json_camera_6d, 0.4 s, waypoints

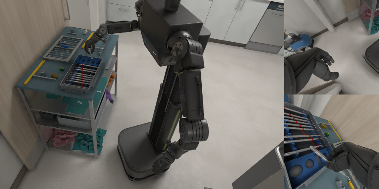R -384 -312 1459, -16 69 71, -93 14 -35, 7, tips 13 29 105, 20 48 106, 5 49 105, -8 35 51, -18 34 46. L 101 419 1137, 12 62 78, 92 -37 14, 30, tips 13 -18 105, 18 -61 105, 3 -60 105, -10 -61 102, -23 -62 92. Base. Camera 1807, 11 -69 -72
{"right": {"position": [-0.384, -0.312, 1.459], "rotation": [0.336, 0.713, -0.615, -0.927, 0.138, -0.347], "gripper": 0.007, "thumb": [0.013, 0.029, 0.105], "index": [0.020, 0.048, 0.106], "middle": [0.005, 0.049, 0.105], "ring": [-0.008, 0.035, 0.051], "little": [-0.018, 0.034, 0.046]}, "left": {"position": [0.101, 0.419, 1.137], "rotation": [-0.375, -0.697, 0.611, 0.919, -0.368, 0.144], "gripper": 0.030, "thumb": [0.013, -0.018, 0.105], "index": [0.018, -0.061, 0.105], "middle": [0.003, -0.060, 0.105], "ring": [-0.010, -0.061, 0.102], "little": [-0.023, -0.062, 0.092]}, "base": [0.000, 0.000, 0.000]}

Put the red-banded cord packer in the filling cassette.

{"right": {"position": [-0.386, -0.264, 1.413], "rotation": [0.880, 0.405, -0.248, -0.454, 0.566, -0.688], "gripper": 0.000, "thumb": [0.013, 0.035, 0.103], "index": [0.019, 0.045, 0.105], "middle": [0.005, 0.047, 0.105], "ring": [-0.008, 0.035, 0.051], "little": [-0.018, 0.034, 0.046]}, "left": {"position": [0.101, 0.419, 1.137], "rotation": [-0.375, -0.699, 0.609, 0.920, -0.361, 0.153], "gripper": 0.030, "thumb": [0.013, -0.018, 0.104], "index": [0.018, -0.060, 0.105], "middle": [0.003, -0.060, 0.104], "ring": [-0.010, -0.061, 0.102], "little": [-0.023, -0.062, 0.092]}, "base": [0.000, 0.001, 0.001]}
